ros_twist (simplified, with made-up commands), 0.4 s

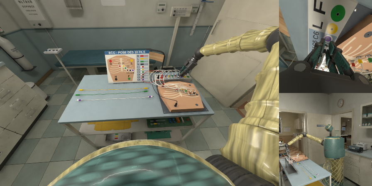R 827 -527 911, 3 38 -92, -100 7 0, 14. Base. Head -8 47. Camera 128 -11 1454, 68 -9 -73, -14 -99 0

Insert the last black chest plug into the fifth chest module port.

twist: {linear: {x: -0.002, y: -0.001, z: -0.021}, angular: {x: 0.03, y: -0.01, z: 0.00}}
gripper: {position: 0.000}
cmd_vel: {linear: {x: 0.000, y: 0.000}, angular: {z: 0.000}}
head: {pan: 0.00, tilt: 0.00}
